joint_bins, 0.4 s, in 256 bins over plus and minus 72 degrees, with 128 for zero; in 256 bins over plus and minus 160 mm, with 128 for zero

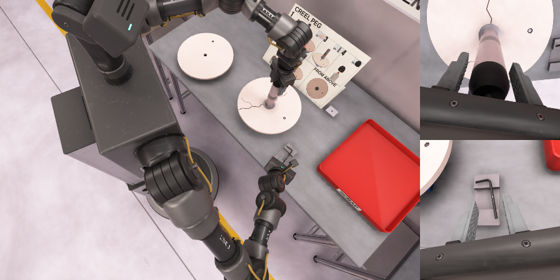R joints 12 54 -45 113 -14 -33 58, 498 -280 95, 68 33 -65, 44 -90 0, 36. L joints 96 -7 -114 63 -71 16 157, 580 3 223, 0 0 -100, -7 -100 0, 60. Torso joints 922. Base. Camera 124 -399 1086, 11 33 -94, 91 -41 -3

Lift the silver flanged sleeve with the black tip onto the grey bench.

128 128 128 128 128 128 128 83 128 128 128 128 128 128 128 48 128 128 128 128
